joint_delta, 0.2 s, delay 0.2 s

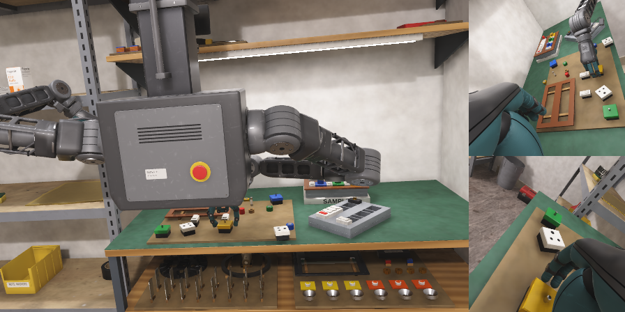R joints 47 50 -76 131 62 -55 -9, 314 -36 40, 0 0 -100, 10 100 0, 57, tips 15 11 124, 24 83 126, 6 83 125, -10 40 66. L joints 63 117 -46 127 136 -70 -46, 321 383 329, 1 1 -100, -51 86 0, 96, tips 15 12 123, 21 -106 124, 4 -106 125, -13 -107 122. Torso joints 378. Base. Camera -924 -256 538, 97 13 -21, 12 -99 -8

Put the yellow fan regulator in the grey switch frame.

R500500500500500500500483t500508500i499491500m500492500r500499500 B500500500
